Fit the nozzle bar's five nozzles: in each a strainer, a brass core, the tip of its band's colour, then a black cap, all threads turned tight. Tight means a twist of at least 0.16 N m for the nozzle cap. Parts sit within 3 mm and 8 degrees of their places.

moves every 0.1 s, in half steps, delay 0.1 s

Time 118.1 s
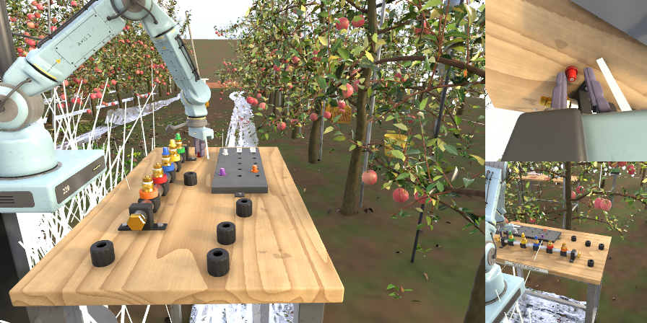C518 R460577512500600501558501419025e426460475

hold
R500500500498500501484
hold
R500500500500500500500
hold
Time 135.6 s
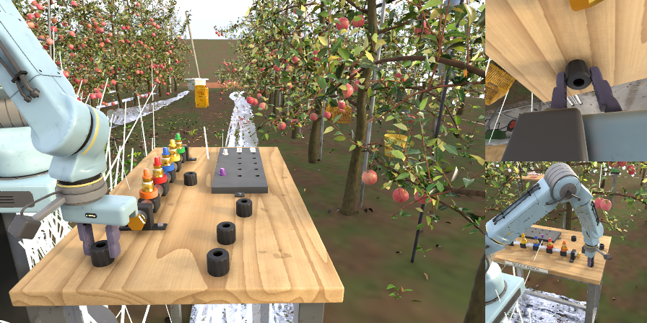C518 R437575362501600501599500483033e387462382

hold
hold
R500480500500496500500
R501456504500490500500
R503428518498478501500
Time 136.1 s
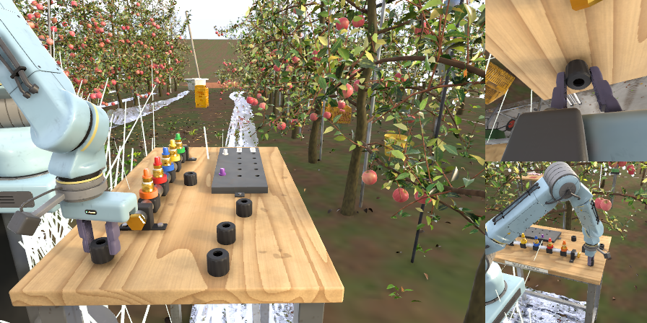C518 R437572362500600501599500485033e387461382

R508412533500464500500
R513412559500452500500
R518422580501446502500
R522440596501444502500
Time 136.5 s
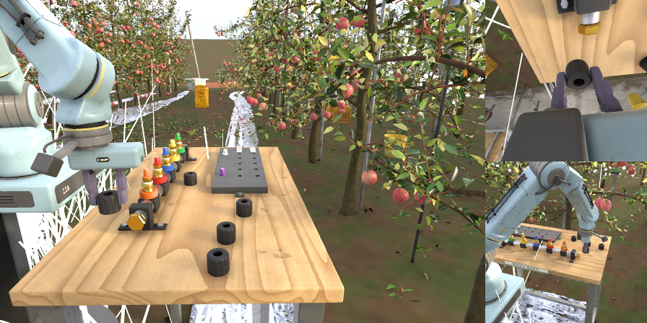C518 R440555372501600500599499514033e381451390

R525454603500444500500
R520470596500452500500
R519484584500462500500
R514504561502476499500e512500507
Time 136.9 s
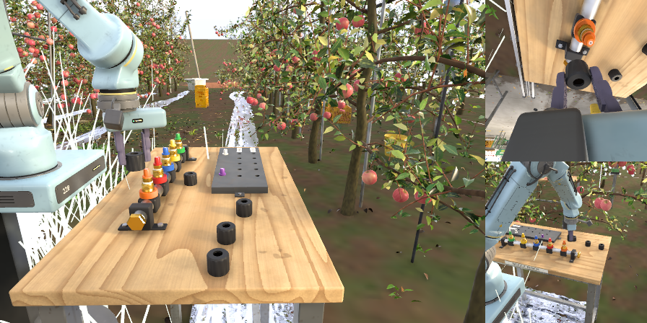C518 R444545393500600500586500551033e381443400

R508518535502486501500
R505516515
hold
hold
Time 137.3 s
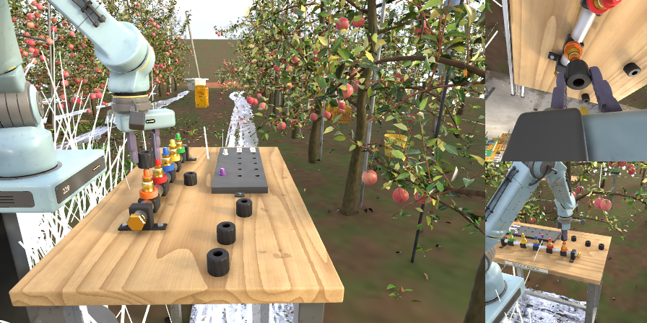C518 R446548400500600501581500559033e384444401

hold
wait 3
R499502498
R499504498
R498506499
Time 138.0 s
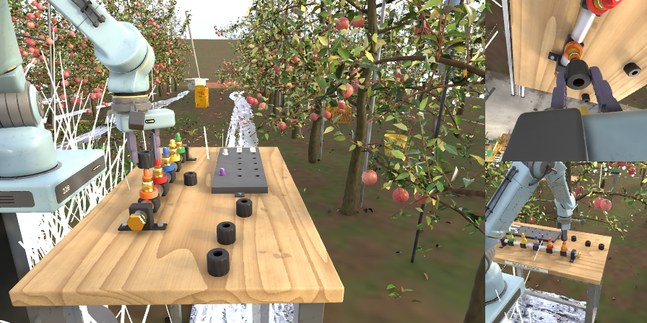C518 R446548400500600501581500558033e384444400

R498508501
R500510500
R502512499
R500510500
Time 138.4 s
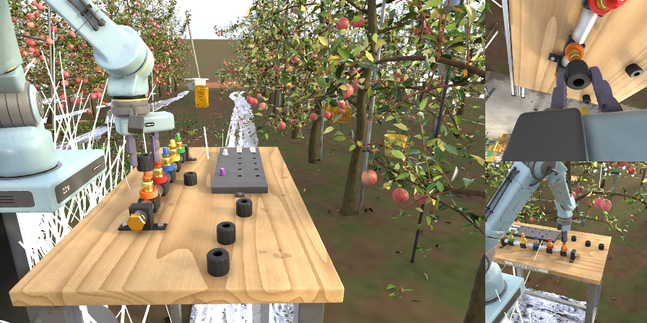C518 R446550399500600501581500558033e384445400

R500510500
R500510500
R500510500
R500510500
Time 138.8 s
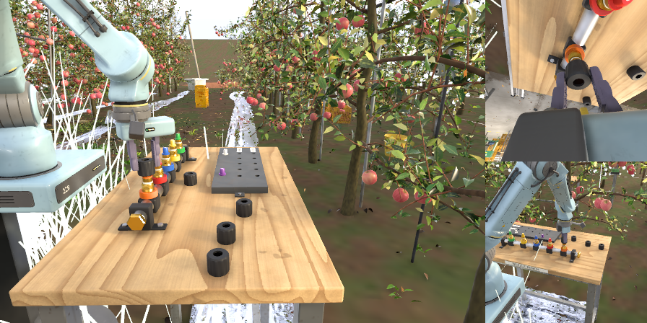C518 R446552399500600501581500558033e385446399

R500510500
R500510500
R500510500
R500512500
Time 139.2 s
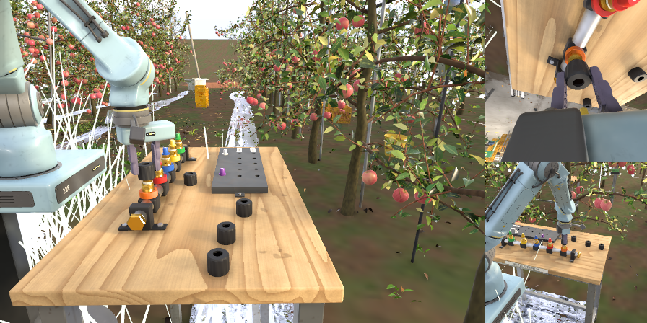C518 R446554399500600501581500558033e386447398

R500512500
R500510500
R500510500
R500508500
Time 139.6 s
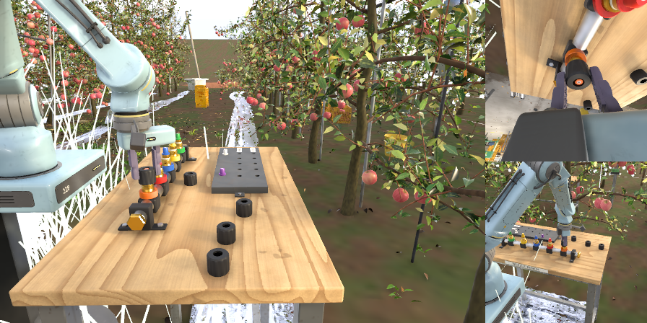C518 R446557399500600501581500558033e388448398

hold
hold
R499502504500528500500
R498502509500560500500
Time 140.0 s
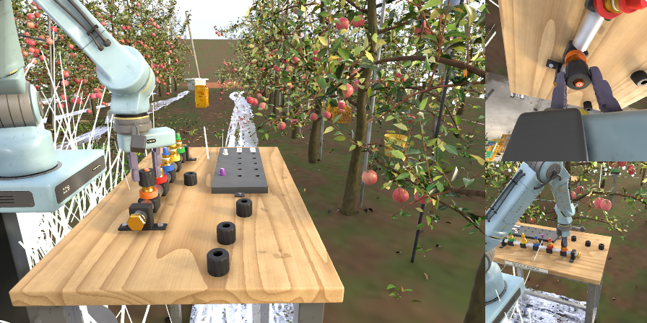C518 R446557400500600501581500558033e388448397

R500502513500586500500
R500502515500600500500
R503502516500610500500
R506502515500614500500
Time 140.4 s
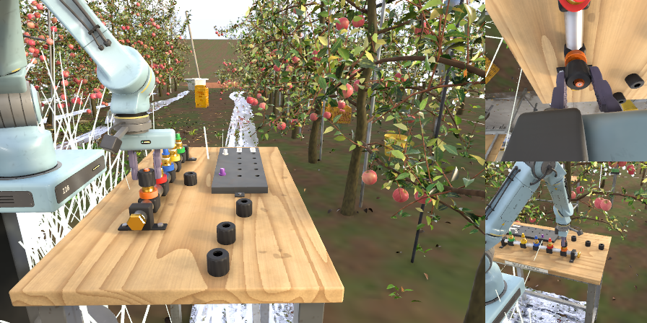C518 R445557402500600501600500504033e391445404

R508502514500616500500
R512502511500614500500
R513502509500614500500
R514502506500616500500
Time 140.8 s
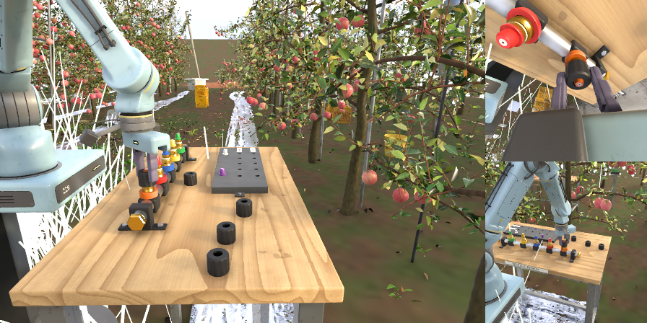C518 R447557405500600501570501428033e395443413

R516502504500614500500
R515502500500614500500
R516502497500616500500
R513502494500614500500
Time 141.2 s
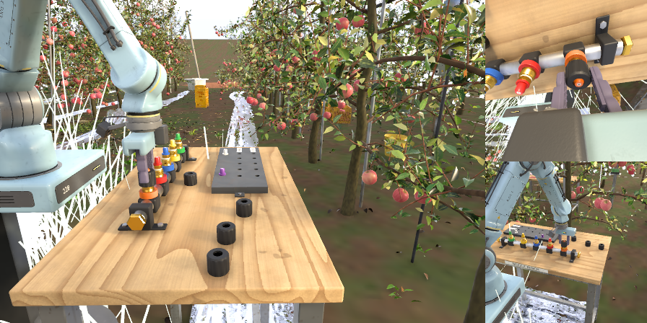C518 R450558406500600500491500400033e401442421

R512502492502614499500e520506523
R509502489502614499500e519506521
R507502488500614500500e520506523
R504502486500614500500e522506525
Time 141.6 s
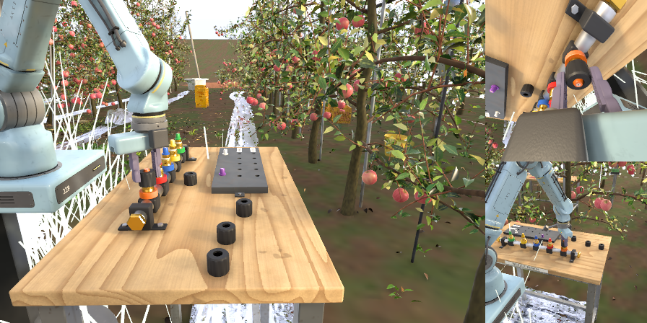C518 R453558404500600500420500441033e406443427

R500502485502614499500
R498502486502616499500
R494502487500614500500
R492502488500614500500
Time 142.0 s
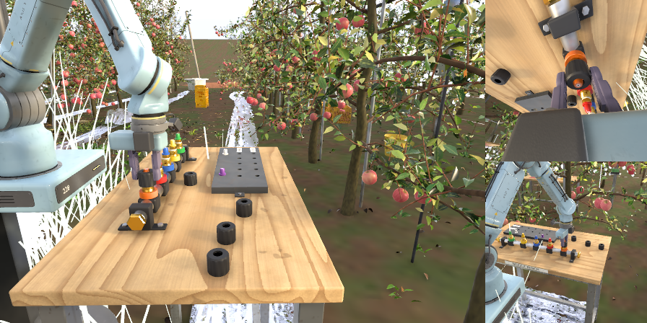C518 R453558400500600500402500522033e410444433

R489502491500612500500
R488502493500612500500
R486502496500612500500
R485502498500612500500
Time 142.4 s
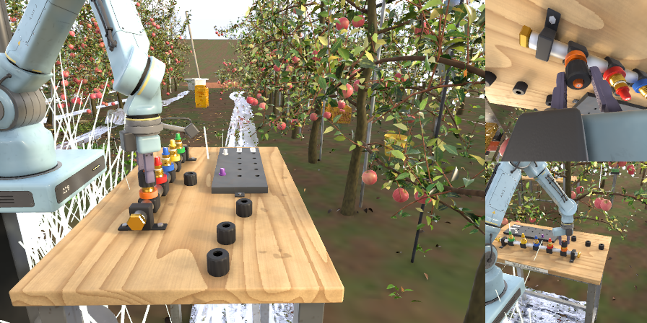C518 R451558398500600500452500588033e414446440

R488502502500596500500
R490502503500574500500
R497502503499542498500
hold
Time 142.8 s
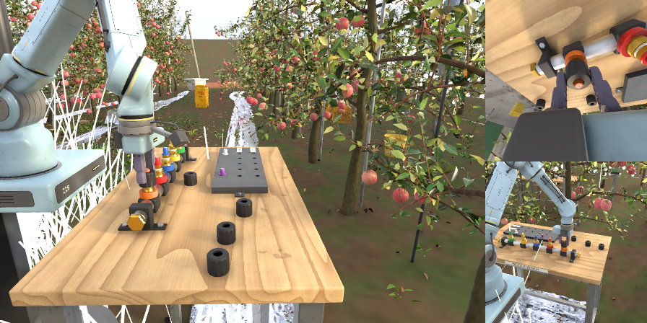C518 R448558397500600500520500598033e418448447

R502502501500502500500
hold
hold
R500500500500500500500
hold
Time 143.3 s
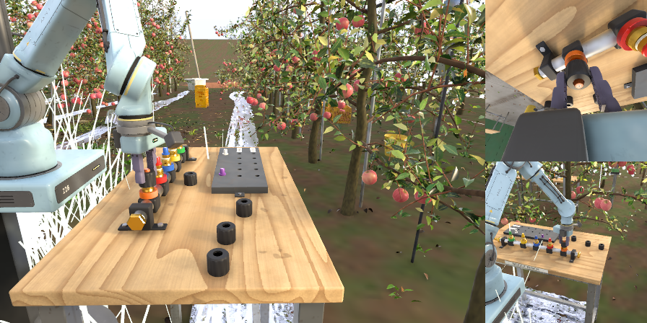C518 R448558397500600500528500596033e418449448

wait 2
R500500500500498500511
hold
R500500500500500500500
hold
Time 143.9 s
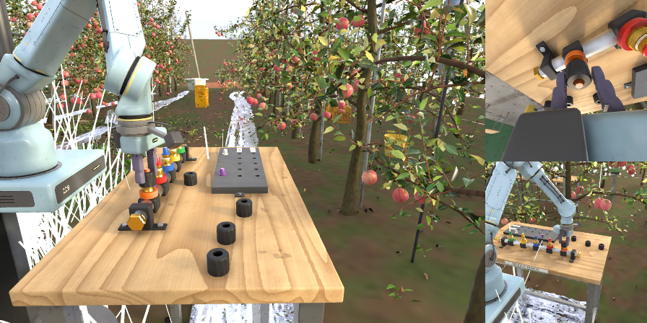C518 R448558397500600500528500596040e418449448

hold
R504500499500478500500
R509500495500448500500
R515500495500420500500
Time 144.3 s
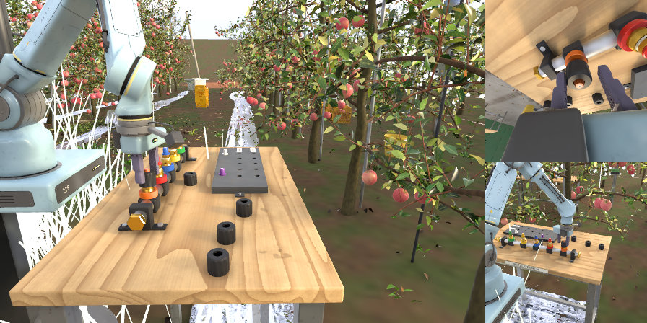C518 R448558397500600500522501598044e418449447

R518500499500398500500
R518500505500390500500
R517500509500386500500
R514500512500386500500
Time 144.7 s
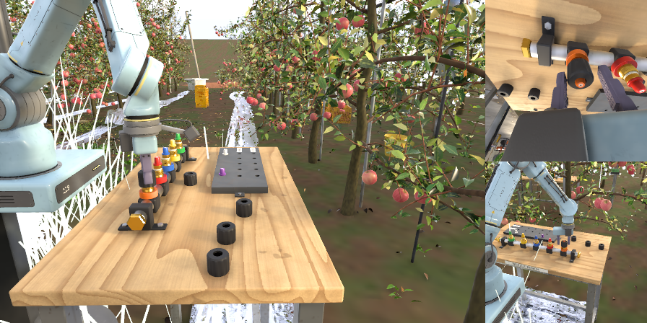C518 R452558397500600500454500589044e415447440

R511500516500386500500
R507500517500388500500
R504500520500386500500
R499500519500388500500
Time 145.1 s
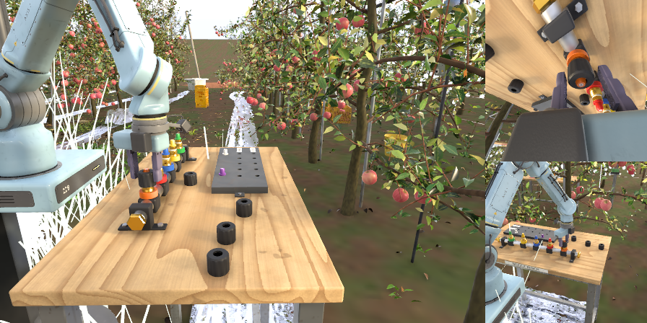C518 R454558400500600500403500523044e411445434

R496498520500388500500
R491500517500386500500e475492466
R488500516500386500500
R484500511500386500500
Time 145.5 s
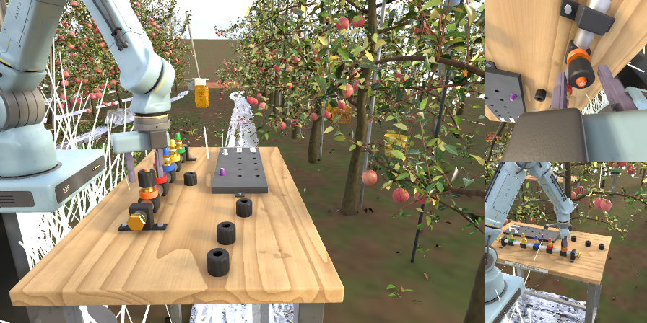C518 R453558405500600500419500442044e406443428

R482500510500386500500
R481500506500388500500
R482500501500386500500
R480500497500386500500
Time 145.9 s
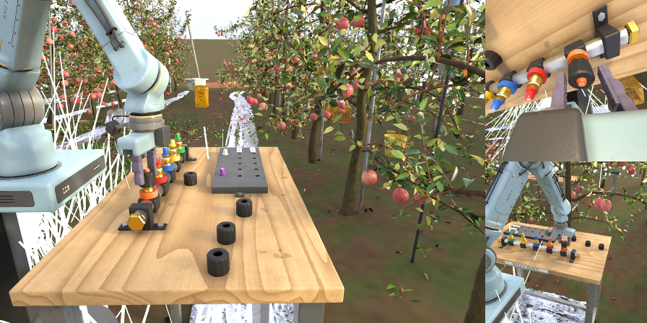C518 R450558407500600500491500400044e401442421

R481500493500388500500
R484500488500386500500
R487502485500386500500
R489500483500386500500
